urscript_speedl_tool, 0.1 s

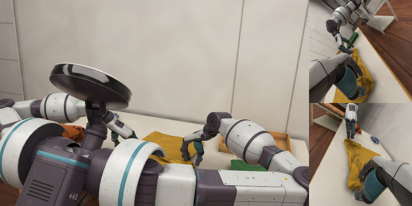R 192 637 1172, 1 100 1, -67 0 74, 41, tips 21 27 153, 30 89 154, 6 89 154. L -125 614 1230, 9 94 33, -97 1 25, 35, tips 21 -30 153, 30 -86 154, 6 -86 154. Base. Camera 1487, 1 30 96, 100 -3 0

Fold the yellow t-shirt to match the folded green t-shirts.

speedl(in_tool([-0.001, 0.000, -0.079, 0.00, 0.00, 0.00]), a=5) # right
rq_move(157) # right
set_thumb([-0.001, -0.033, 0.000]) # right
set_index([-0.002, 0.038, 0.001]) # right
set_middle([0.001, 0.033, -0.005]) # right
speedl(in_tool([-0.018, 0.000, -0.057, -0.02, 0.17, 0.00]), a=5) # left
rq_move(170) # left
set_thumb([0.001, 0.041, 0.000]) # left
set_index([0.000, -0.041, 0.000]) # left
set_middle([0.005, -0.038, -0.005]) # left
set_base([0.000, 0.000, 0.00])
